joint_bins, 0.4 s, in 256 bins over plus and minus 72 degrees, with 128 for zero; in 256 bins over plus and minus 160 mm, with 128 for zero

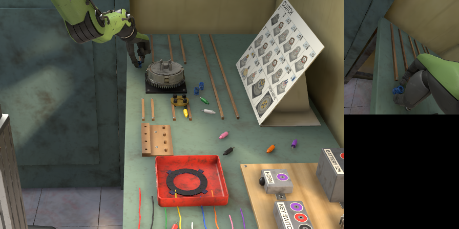R joints 4 25 71 -43 26, 480 -422 24, -4 -17 -99, 92 -39 3, 12, tips 16 28 124, 15 67 125, 6 43 74, -10 40 66. Torso joints 918. Base. Camera -1152 -595 814, 85 2 -53, 5 -100 3

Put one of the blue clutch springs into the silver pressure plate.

128 128 128 128 128 20 127 130 128 128 125 128 128 128 128 128 128 128 128 128 128 128
